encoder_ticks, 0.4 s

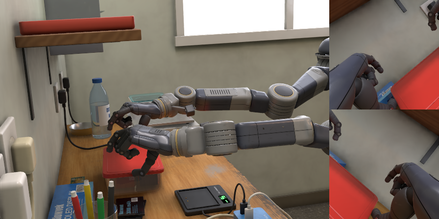R joints -22 80 65 29 1 -26 -66, 855 -32 89, 67 23 -71, 67 24 71, 42, tips 17 8 118, 15 87 120, 6 43 74, -10 40 66, -22 39 60. L joints 11 81 -28 13 98 -31 -73, 869 179 89, 64 -30 -71, -64 31 -71, 41, tips 17 -9 118, 15 -87 120, 6 -44 74, -10 -40 66, -21 -39 60. Torso joints 319. Camera 926 1058 409, -18 -96 -23, -98 19 -5
1796,2963,2784,2381,2059,1755,1302,42,17,8,118,15,87,120,6,43,74,-10,40,66,-22,39,60,2168,2973,1728,2195,3167,1692,1222,41,17,-9,118,15,-87,120,6,-44,74,-10,-40,66,-21,-39,60,319

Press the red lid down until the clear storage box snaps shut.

1797,2962,2783,2390,2061,1746,1303,43,16,8,119,15,87,120,6,43,74,-10,40,66,-21,39,60,2172,2977,1733,2189,3168,1687,1219,42,15,-7,120,15,-86,120,6,-44,74,-10,-41,65,-21,-39,60,319
